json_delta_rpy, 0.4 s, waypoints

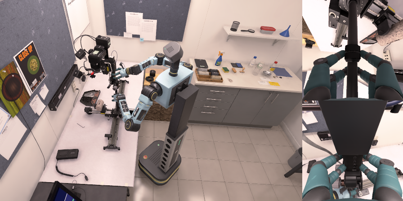R 510 215 550, 78 44 -45, 50 -87 1, 32, tips 19 -24 129, 19 25 130, -19 25 130, -19 -24 130. L 512 208 276, 72 -31 -62, 40 92 0, 28, tips 19 22 130, 19 -22 131, -19 -4 126, -19 3 125. Base. Camera -536 975 1461, 46 -57 -68, -73 -68 8

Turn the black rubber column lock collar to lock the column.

{"right": {"position": {"x": 0.2, "y": 1.3, "z": 14.2}, "rotation": {"roll": 0.7, "pitch": -1.0, "yaw": 0.2}, "grip": 0.16, "thumb": {"thumb_x": 0.2, "thumb_y": 33.6, "thumb_z": -18.5}, "index": {"index_x": 0.0, "index_y": -50.3, "index_z": -36.1}, "middle": {"middle_x": 1.0, "middle_y": -50.2, "middle_z": -36.1}, "ring": {"ring_x": 0.0, "ring_y": 49.9, "ring_z": -36.1}}, "left": {"position": {"x": -3.6, "y": -1.4, "z": 0.0}, "rotation": {"roll": -0.1, "pitch": 0.0, "yaw": -20.1}, "grip": 0.11, "thumb": {"thumb_x": -0.7, "thumb_y": -37.2, "thumb_z": -21.1}, "index": {"index_x": 0.0, "index_y": 52.5, "index_z": -43.3}, "middle": {"middle_x": 0.0, "middle_y": 33.6, "middle_z": -30.5}, "ring": {"ring_x": 0.0, "ring_y": -31.8, "ring_z": -27.8}}, "base": {"forward": 0.0, "left": 0.1, "turn_left": 0.0}}
